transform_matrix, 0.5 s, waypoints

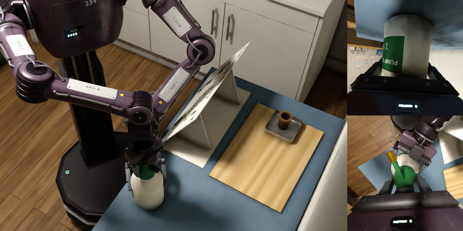R 528 30 195, 1 0 -100, -23 97 0, 60. L 534 28 89, 90 -29 -34, 31 95 0, 106. Base. Camera 1304 -225 1487, -56 26 -79, 42 91 -1
right matrix: -0.972 -0.234 0.005 0.528 -0.234 0.972 -0.001 0.030 -0.005 -0.002 -1.000 0.195; gripper: 0.060
left matrix: -0.324 0.306 0.895 0.534 0.105 0.952 -0.288 0.028 -0.940 0.001 -0.340 0.089; gripper: 0.106
base: 0.000 0.000 0.000

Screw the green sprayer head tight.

right matrix: -0.993 -0.118 0.003 0.528 -0.118 0.993 -0.003 0.030 -0.003 -0.003 -1.000 0.194; gripper: 0.078
left matrix: -0.325 0.303 0.896 0.533 0.103 0.953 -0.285 0.028 -0.940 0.000 -0.341 0.089; gripper: 0.096
